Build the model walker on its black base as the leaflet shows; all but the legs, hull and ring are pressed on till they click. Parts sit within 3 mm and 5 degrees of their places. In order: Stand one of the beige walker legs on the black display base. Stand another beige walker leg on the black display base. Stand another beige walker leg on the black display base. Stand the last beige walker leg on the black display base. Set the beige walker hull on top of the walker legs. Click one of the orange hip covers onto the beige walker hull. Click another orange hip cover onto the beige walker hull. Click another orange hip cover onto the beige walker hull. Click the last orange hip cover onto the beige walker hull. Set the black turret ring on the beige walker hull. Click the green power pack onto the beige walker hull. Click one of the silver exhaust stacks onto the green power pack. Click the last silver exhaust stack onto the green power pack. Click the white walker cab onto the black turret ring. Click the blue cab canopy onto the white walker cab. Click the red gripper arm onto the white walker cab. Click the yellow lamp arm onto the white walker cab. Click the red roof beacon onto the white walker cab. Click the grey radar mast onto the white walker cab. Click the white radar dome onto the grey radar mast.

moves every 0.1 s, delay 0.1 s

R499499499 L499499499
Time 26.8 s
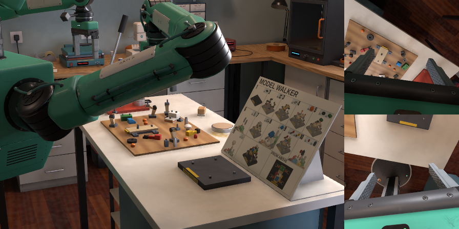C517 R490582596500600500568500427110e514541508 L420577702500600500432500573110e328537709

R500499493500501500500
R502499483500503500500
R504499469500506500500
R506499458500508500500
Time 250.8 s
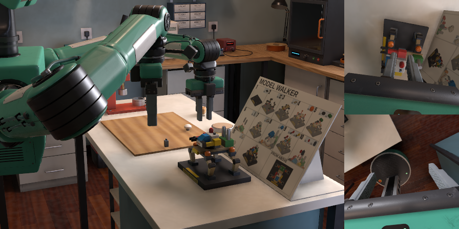C517 R487582520500600501507501400110e456550436 L522613625501600499593500537022e457562697

L470501547e468503538
L470506546500502500500
L471509545500503500500
L472514545500503501500
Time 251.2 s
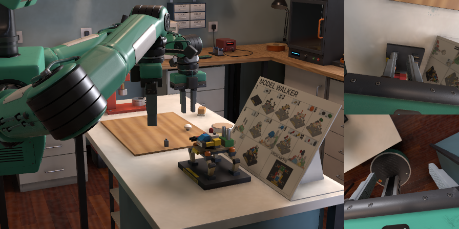C517 R487582520500600501507501400110e456550436 L510615644501600499594499533022e442564714

L472519543500503501500e464511529
L474525540
L478528535501502500500
L482531527
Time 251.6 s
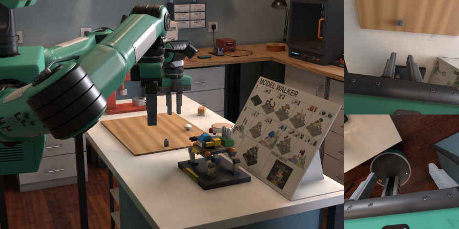C517 R487582521500600500507500400110e456550436 L499624662501600499595499530022e427570725

L487531519500501500500
L492529511500501500500
L495525506
L497520502
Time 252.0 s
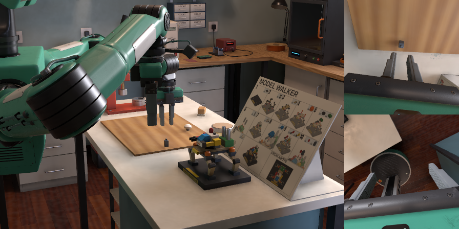C517 R487582521500600500507500400110e456550436 L495637670501600499596499528022e422576728

L499514501e502502499
L499508500
hold
L499500500
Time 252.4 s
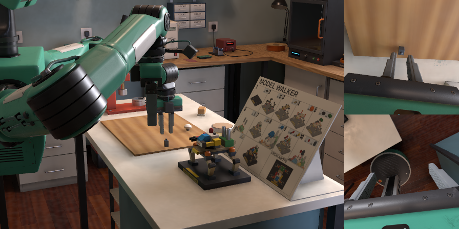C517 R487582521500600500507500400110e456550436 L495643670501600500596499528022e422576728

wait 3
L499499499
L500499499
L500499499
hold
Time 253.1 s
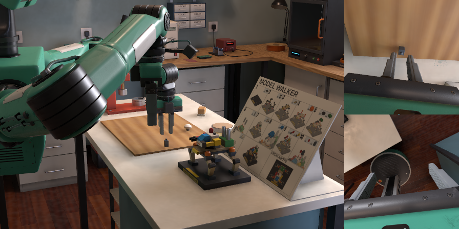C517 R487582521500600500507500400110e456550436 L495643670501600500596499528022e422576728

hold
L498507499500500500504
L498514499500499500500
L498519500
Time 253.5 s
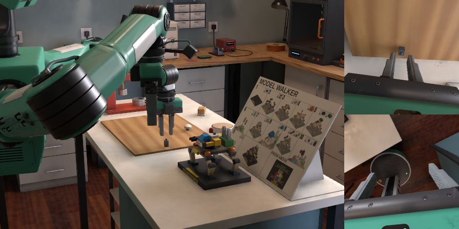C517 R487582521500600500507500400110e456550436 L494646670500600500596500528026e422578728

L499520500
L499516500
L499510500
L499505500
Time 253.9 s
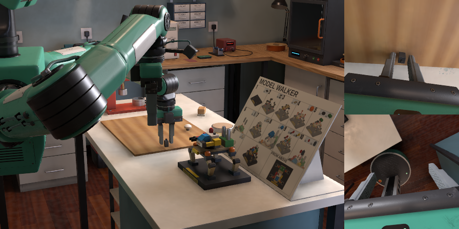C517 R487582521500600500507500400110e456550436 L495653670501600500596500529026e423581728

hold
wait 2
L499499499500500500474
hold
L499499500
